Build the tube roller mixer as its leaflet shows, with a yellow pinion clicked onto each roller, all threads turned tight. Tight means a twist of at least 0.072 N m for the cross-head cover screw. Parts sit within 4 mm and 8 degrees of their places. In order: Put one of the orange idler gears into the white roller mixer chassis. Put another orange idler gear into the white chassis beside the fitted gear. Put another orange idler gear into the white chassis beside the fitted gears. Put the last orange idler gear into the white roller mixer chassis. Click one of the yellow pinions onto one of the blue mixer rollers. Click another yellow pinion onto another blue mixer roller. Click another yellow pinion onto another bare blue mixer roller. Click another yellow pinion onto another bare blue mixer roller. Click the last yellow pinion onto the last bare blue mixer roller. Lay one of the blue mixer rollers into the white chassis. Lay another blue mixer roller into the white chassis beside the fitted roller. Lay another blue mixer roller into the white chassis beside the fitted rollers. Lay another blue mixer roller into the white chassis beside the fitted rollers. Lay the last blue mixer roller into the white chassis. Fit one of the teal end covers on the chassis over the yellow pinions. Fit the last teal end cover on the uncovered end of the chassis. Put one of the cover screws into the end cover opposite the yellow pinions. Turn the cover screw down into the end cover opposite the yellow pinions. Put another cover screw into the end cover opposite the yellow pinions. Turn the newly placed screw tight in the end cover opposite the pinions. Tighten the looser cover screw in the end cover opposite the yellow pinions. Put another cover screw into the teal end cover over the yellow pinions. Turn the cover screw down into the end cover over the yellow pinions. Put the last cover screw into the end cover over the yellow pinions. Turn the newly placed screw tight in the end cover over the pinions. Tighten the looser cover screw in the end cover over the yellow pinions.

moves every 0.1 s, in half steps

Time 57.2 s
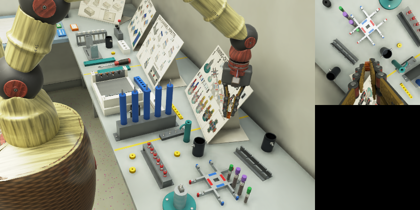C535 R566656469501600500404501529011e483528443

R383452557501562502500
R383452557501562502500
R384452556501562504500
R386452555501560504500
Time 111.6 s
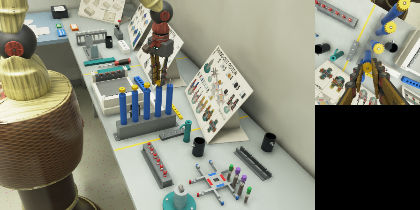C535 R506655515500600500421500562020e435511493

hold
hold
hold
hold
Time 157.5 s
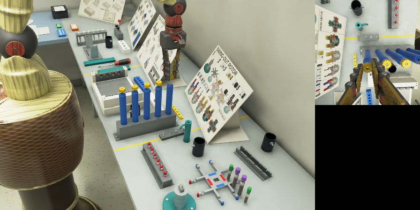C535 R517650520500600500407500462020e441512495

hold
R499500498
R499504498
R499510498
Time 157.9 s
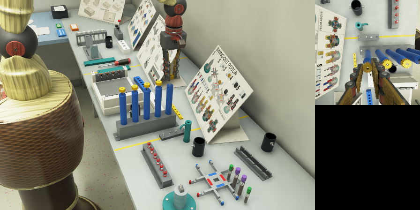C535 R517651520500600500407500462020e441513496

R499512498
R498514497
R498514497
R496518498
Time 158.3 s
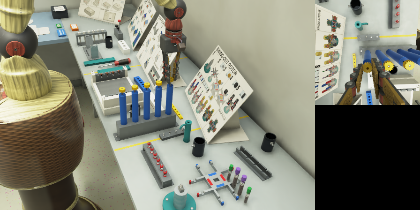C535 R517654520500600500407500462020e443514496

R496522498
R496522498
R492530496501500502500
hold
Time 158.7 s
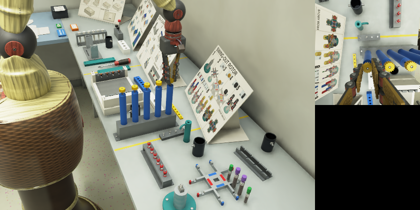C535 R517655520501600500407501463020e444515496

hold
R494536495
R492540496
R488544494
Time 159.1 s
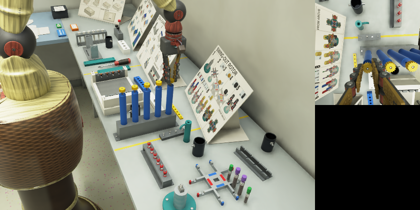C535 R518656520501600500407501463021e445516496

R488544494
hold
hold
R491522494
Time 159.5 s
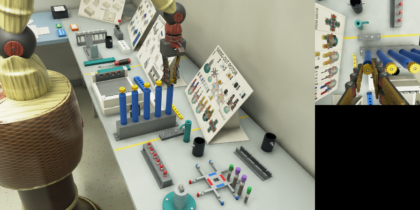C535 R518658520501600500407501463020e445516497

R492512496
R495500496
R495490496
R498482497
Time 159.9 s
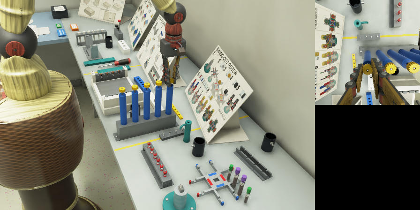C535 R517658520500600500407500463020e445516497

R498478497500500500515
hold
hold
R499498498
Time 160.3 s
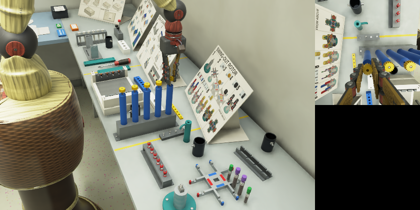C535 R517655520500600500407500463022e443515496

hold
hold
hold
hold
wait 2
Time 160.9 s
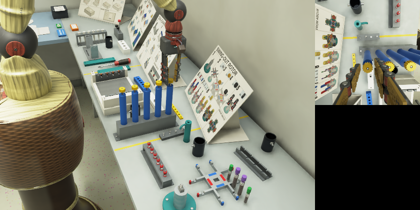C535 R517656520500600500407500463035e443515496

R499480498498498501500
R497464502494494502483
R493456510479484509500
R486464518464472515500
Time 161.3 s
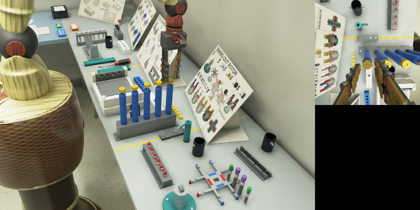C535 R516650520497600495409495458035e442513498

R488474524452462519500
R488486527446460521500
R485492527446460521500
R484492525446460521500
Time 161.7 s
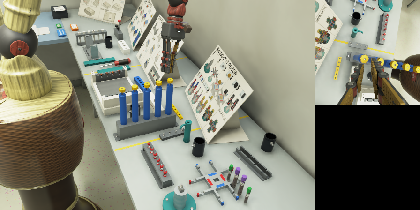C535 R514647526490591460425466443018e448520512

R486492521446458521500
R488498517446458521500
R491506512447460523500
R495512506447460523500
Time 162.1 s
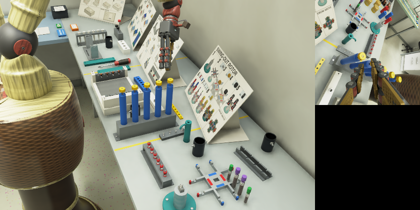C535 R512647530493569428449435443018e452533529

R497520502446460521500
R497522500446458521500
R496526498446458521500
R498526497447458523500
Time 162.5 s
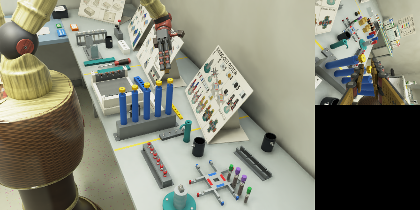C535 R512651531508539408475412461018e453548543

R500528497449460522500
R500526497452462519500
R500522497458468517500
R500518497465474514500
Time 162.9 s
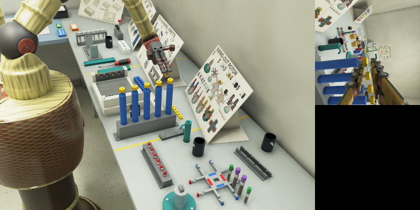C535 R512657531529510405495401488018e453563553

R500510497477480510500
R498506497486488505500
R498500497494494502500
hold
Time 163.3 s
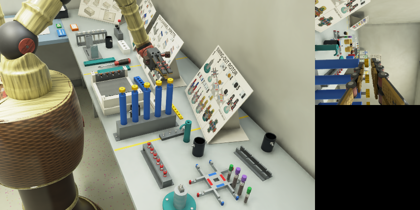C535 R512659531537500407500400500018e452567555

hold
hold
R502496486
R506498475
R510498470
